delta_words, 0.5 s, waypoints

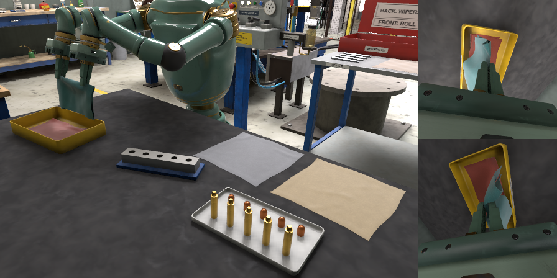R -546 295 1143, -21 93 -30, 55 37 75, 8. L -425 295 1052, -20 93 -31, -55 -37 -75, 2. Base. Camera 486, 0 44 90, 100 0 0

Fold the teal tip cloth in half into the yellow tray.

R left 64 down 4 near 62 tipnear 7 ccw 2 tipleft 5 close 4 L left 60 down 3 near 57 tipnear 7 ccw 2 tipleft 6 close 2 B500499500
